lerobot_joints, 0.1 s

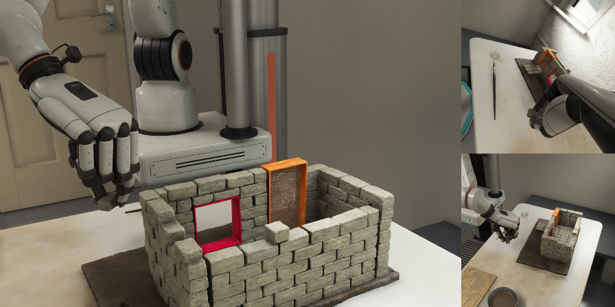R joints -46 15 115 27 67 -132, 285 421 78, 0 0 -100, -66 75 0, 4, tips 21 47 177, 24 82 179, 9 62 95, -14 58 84, -30 58 76. Torso joints 370. Camera 389 1142 362, -38 -87 -31, -91 41 -4
{"j1.pos": -45.6, "j2.pos": 14.7, "j3.pos": 115.1, "j4.pos": 27.5, "j5.pos": 66.5, "j6.pos": -132.1, "grip.pos": 3, "thumb_x.pos": 21.1, "thumb_y.pos": 47.4, "thumb_z.pos": 176.5, "index_x.pos": 23.8, "index_y.pos": 82.1, "index_z.pos": 178.6, "middle_x.pos": 8.9, "middle_y.pos": 62.2, "middle_z.pos": 94.8, "ring_x.pos": -13.7, "ring_y.pos": 58.0, "ring_z.pos": 84.2, "little_x.pos": -30.2, "little_y.pos": 57.6, "little_z.pos": 76.1, "t1.pos": 370.1}

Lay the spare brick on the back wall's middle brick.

{"j1.pos": -51.0, "j2.pos": 11.4, "j3.pos": 114.2, "j4.pos": 29.1, "j5.pos": 62.6, "j6.pos": -119.8, "grip.pos": 0, "thumb_x.pos": 24.4, "thumb_y.pos": 72.4, "thumb_z.pos": 167.9, "index_x.pos": 27.3, "index_y.pos": 55.6, "index_z.pos": 167.7, "middle_x.pos": 8.9, "middle_y.pos": 62.2, "middle_z.pos": 90.8, "ring_x.pos": -14.7, "ring_y.pos": 59.0, "ring_z.pos": 80.2, "little_x.pos": -30.2, "little_y.pos": 58.6, "little_z.pos": 73.1, "t1.pos": 370.1}
